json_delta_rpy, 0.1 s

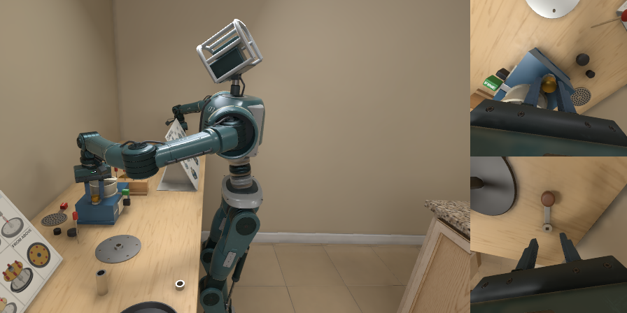R 297 -738 68, -15 -10 -98, 58 -82 0, 44. L 522 187 108, 1 0 -100, 88 47 0, 30. Base. Camera 138 1088 606, -11 -94 -33, -99 9 8

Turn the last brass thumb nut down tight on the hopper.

{"left": {"grip": 0.00}}
